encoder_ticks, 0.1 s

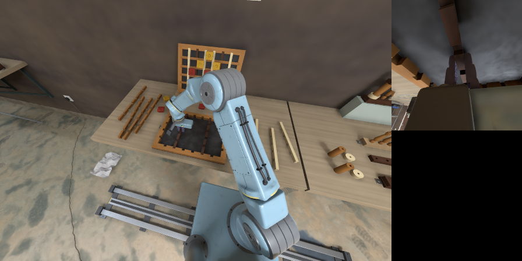R joints -38 47 14 94 -28 47 47, 442 405 23, 0 0 -100, 0 -100 0, 13. Torso joints 529. Base. Camera 11 202 656, 57 14 -81, 24 -97 0
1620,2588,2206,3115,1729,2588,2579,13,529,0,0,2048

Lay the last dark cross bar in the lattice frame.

1619,2588,2205,3118,1729,2585,2581,28,528,0,0,2048
